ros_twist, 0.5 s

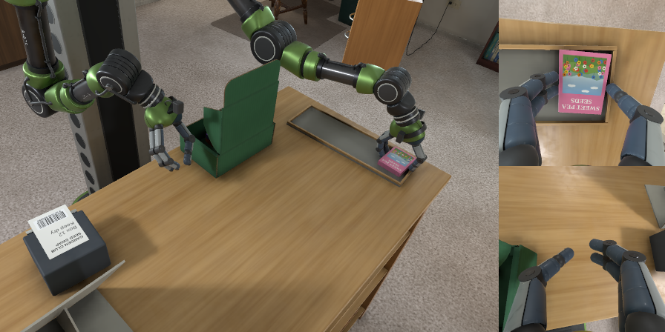R 462 -148 102, 67 -16 -73, -2 -98 20, 23, tips 0 -21 145, 12 19 146, -12 20 146. L 790 363 26, 1 21 -98, 100 -3 1, 71, tips 0 46 145, 12 -42 147, -12 -42 146. Base. Camera 1005 -579 746, -45 57 -68, 73 68 9

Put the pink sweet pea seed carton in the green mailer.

right_twist: {linear: {x: 0.000, y: 0.000, z: 0.000}, angular: {x: 0.00, y: 0.00, z: 0.00}}
right_gripper: {position: 0.024}
right_thumb: {thumb_x: 0.000, thumb_y: 0.000, thumb_z: 0.000}
right_index: {index_x: 0.000, index_y: 0.000, index_z: 0.000}
right_middle: {middle_x: 0.000, middle_y: 0.000, middle_z: 0.000}
left_twist: {linear: {x: 0.007, y: 0.000, z: 0.004}, angular: {x: 0.00, y: 0.00, z: 0.00}}
left_gripper: {position: 0.049}
left_thumb: {thumb_x: 0.000, thumb_y: -0.021, thumb_z: -0.004}
left_index: {index_x: 0.000, index_y: 0.020, index_z: -0.004}
left_middle: {middle_x: 0.000, middle_y: 0.023, middle_z: -0.004}
cmd_vel: {linear: {x: 0.000, y: 0.000}, angular: {z: 0.000}}
